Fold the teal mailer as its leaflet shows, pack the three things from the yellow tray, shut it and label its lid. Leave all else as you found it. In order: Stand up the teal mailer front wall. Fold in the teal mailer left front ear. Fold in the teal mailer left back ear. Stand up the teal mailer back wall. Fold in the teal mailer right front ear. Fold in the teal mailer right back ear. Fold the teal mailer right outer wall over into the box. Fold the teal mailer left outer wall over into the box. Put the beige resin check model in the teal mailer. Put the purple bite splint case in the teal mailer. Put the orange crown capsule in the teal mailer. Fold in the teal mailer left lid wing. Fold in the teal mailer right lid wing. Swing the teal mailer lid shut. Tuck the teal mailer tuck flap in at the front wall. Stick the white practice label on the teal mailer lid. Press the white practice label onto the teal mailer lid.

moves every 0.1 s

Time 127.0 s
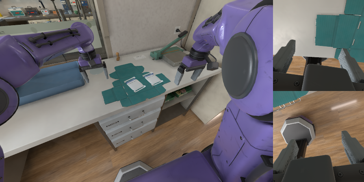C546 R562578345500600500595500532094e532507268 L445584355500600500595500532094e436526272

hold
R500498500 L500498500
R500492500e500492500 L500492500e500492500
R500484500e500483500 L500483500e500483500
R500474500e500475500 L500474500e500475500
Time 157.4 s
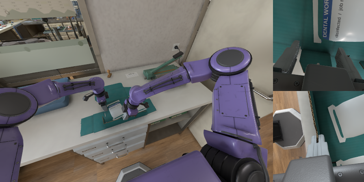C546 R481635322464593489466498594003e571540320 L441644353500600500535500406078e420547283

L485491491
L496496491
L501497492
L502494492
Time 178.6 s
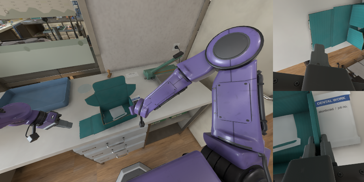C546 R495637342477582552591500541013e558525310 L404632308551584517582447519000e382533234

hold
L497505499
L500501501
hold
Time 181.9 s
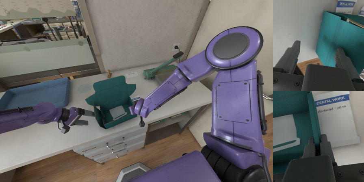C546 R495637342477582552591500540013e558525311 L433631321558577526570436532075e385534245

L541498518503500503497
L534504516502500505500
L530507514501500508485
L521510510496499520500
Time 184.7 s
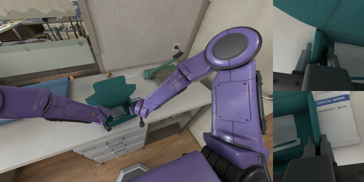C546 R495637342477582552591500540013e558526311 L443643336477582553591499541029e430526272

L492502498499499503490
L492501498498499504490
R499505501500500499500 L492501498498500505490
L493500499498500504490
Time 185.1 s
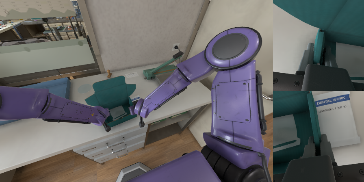C546 R495637342476582552591501541013e558526311 L441642335476582552591500541020e429526271

L494500499498500503490
L495499500498499503491
L496498500498499502492
L497498501499499502493
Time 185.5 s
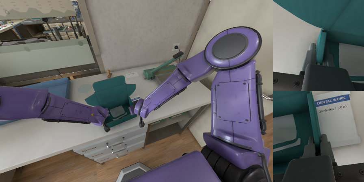C546 R495637342477582552591500541013e558525311 L440642335475582552591502541014e430525271

L498499501499499501493
L498500501499499501493
hold
hold
L498507501499500501500
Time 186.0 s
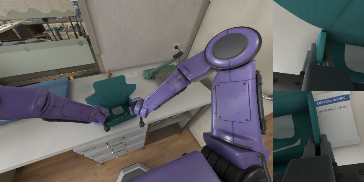C546 R495637342477582552591500541013e558525311 L440641335474582551591503541013e430525271

L498513502
L498517502
L498519501
L498521501
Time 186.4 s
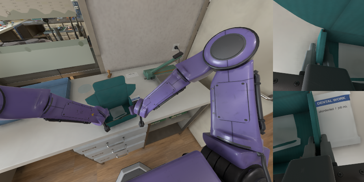C546 R494638343477582552591500540013e557526312 L440643336475582552591502541014e429526273

L498521501
L498519501499500502500
L498518502500500501510
hold
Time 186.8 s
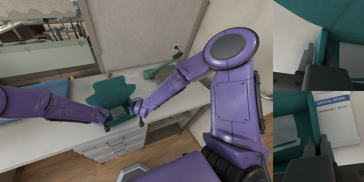C546 R494638343477582553591500540013e557526312 L440645336476583550591501541024e429527273

L498515502502500500500
hold
hold
L497513503503500503491
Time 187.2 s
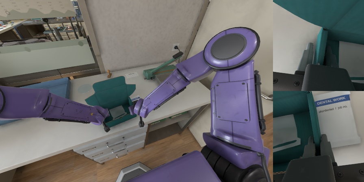C546 R494638343477582553591500540013e557526312 L441645335478584550591499541024e428527273

hold
hold
hold
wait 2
R499503501 L497502503504499503509
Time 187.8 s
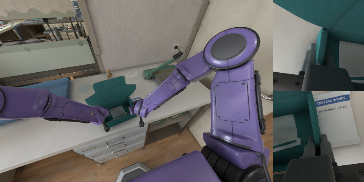C546 R494638343477582553591500540013e557526312 L441645335478584549591500541015e429527273

R499501502 L498489501504499502511
L502471491
L509452478
L517434462e505453442
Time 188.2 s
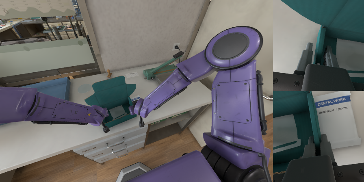C546 R495637342477582552591500541013e558525310 L442635330477583551591500541026e430521266

R500498499e497496497 L518428453e488456431
R500483499e501485485 L498434456497500499500e446475432
R499465500500499500500e506473471 L472445462492500497540e413499436
R498451500e512466460 L452455469485500493540e392526441
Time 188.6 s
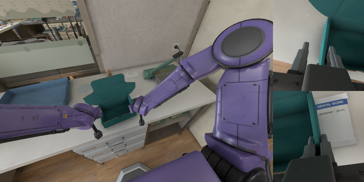C546 R494631342476582552591500541013e557521306 L440613316478584549591500542056e416510244

R497446500e515467457 L446459471479500491529e395547446
R498445500e519473459 L454456474476500489500e415555457
R500447501e526484469 L465449477476500490500e441549470
R501462501e523493483 L478440485482500492500e467532482
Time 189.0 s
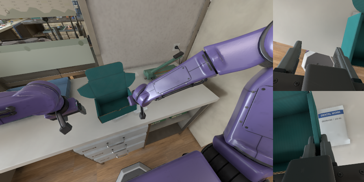C546 R495613342477582552591500541013e565512293 L426598308488596526591500542070e387526228

Re514499494 L488437491488501495500e485516490
L495452496e496505496
L498474498
hold
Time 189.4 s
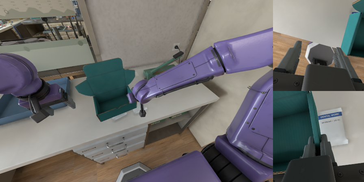C546 R494610342476582552591500541013e568511291 L423583306491598519591500541070e382530225

hold
hold
hold
hold
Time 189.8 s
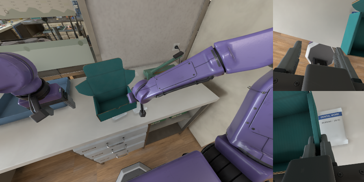C546 R494610342476582552591500541013e568511291 L423583306491598519591500541070e382530225

hold
B500500497
B500500491
B500500482
B500500474
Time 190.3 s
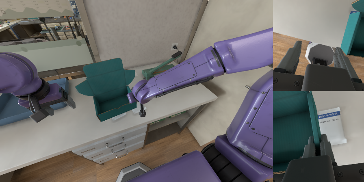C546 R494610342477582552591500541013e568511291 L423583306491598519591500541070e383530225

R502500500 B500500467
L501500501 B500500461
B500500454
B500500447
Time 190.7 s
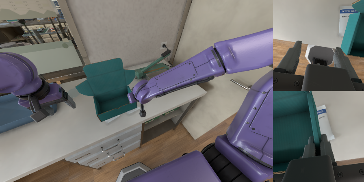C546 R495610342477582552591500541013e570511290 L423583306491598519591500541070e383530227

L501500500 B500500441
B500500435
R501500500 B500500430
L501499500 B500500425
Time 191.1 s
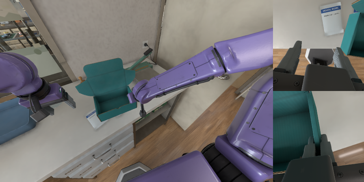C546 R495610342477582552591500541013e570511289 L423583306491598519591500541070e383530228

B500500421
B500500418
R501499500500501500500 L501500500 B500500414
B500500412
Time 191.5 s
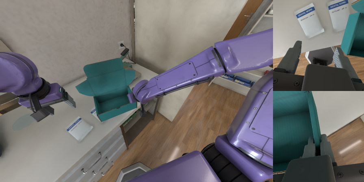C546 R495610342476582552591500541013e571511289 L423583307491598519591500541070e383530229

B500500409
B500500408
B500500406
B500500407
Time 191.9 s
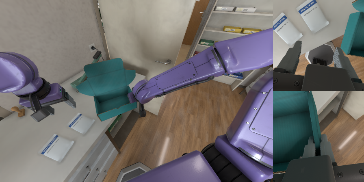C546 R495610342477582552591500540013e568511291 L423583307491598519591500541070e383530225

B500500407
B500500408
B500500409
B500500412
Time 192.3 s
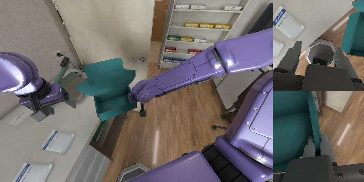C546 R495610342477582552591500540013e568511291 L423583307491598519591500541070e383530225

B500500415
B500500419
B500500423
B500500427
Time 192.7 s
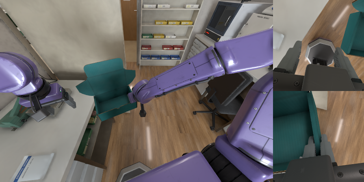C546 R495610342477582552591500541013e568511291 L423583307491598519591500541070e383530225

B500500432
B500500437
B500500444
R499500499 L499500499 B500500450
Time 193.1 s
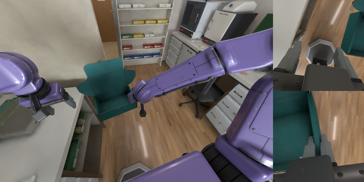C546 R495610342477582552591500540013e569511290 L423583307491598519591500541070e383530228

B500500457
B500500463
R499499500 B500500471
B500500478
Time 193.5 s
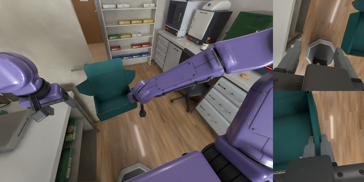C546 R495610342477582552591500540013e568511291 L423583306491598519591500541070e382530225

R499499500 B500500486
R498500500500499500500 L499500499 B500500492
B499500498
R499500499 B496500500
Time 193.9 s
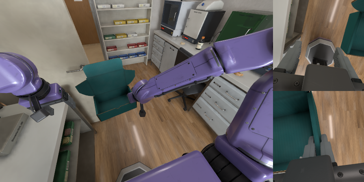C546 R494610342477582552591500541013e568511291 L423583306491598519591500541070e382530225

B492500501
B487500501
B483500501
B479500500
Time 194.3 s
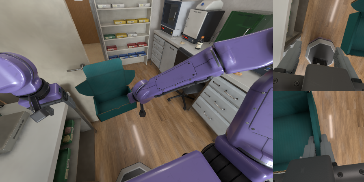C546 R494610342477582552591500541013e568511291 L423583306491598519591500541070e382530225

B476500500
B472500500
B468500500
B464500500
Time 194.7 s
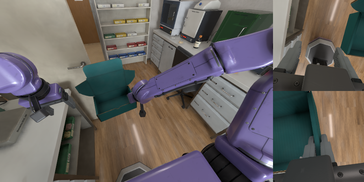C546 R494610342477582552591500541013e568511291 L423583306491598519591500541070e383530225

B460500500
B457500500
B453500500
B450500500
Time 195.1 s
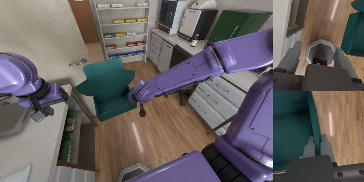C546 R494610342477582552591500541013e568511291 L423583306491598519591500541070e382530225

B447500500
B444500500
B441500500
B438500500
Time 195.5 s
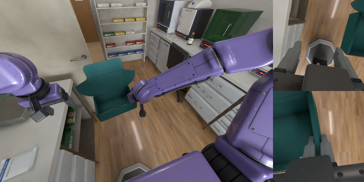C546 R494610342477582552591500541013e568511291 L423583306491598519591500541070e383530225

B435500500
B432500500
B430500500
B429500500
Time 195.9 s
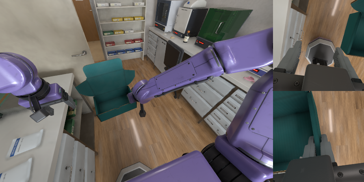C546 R494610342477582552591500541013e569511287 L423583306491598519591500541070e384530222

B427500500
B424500501
B422500501
B421500500
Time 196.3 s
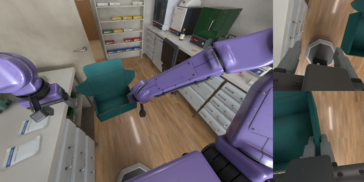C546 R494610342477582552591500541013e568511291 L423583306491598519591500541070e383530225

B420500500
B419500500
R500500501500500501500 B418500500
B417500500
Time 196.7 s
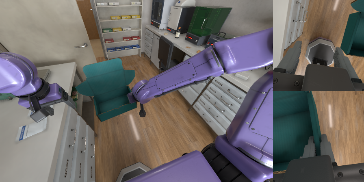C546 R494610342477582552591500541013e568511291 L423583306491598519591500541070e382530225

B416500500
B416500500
B416500500
B416500500
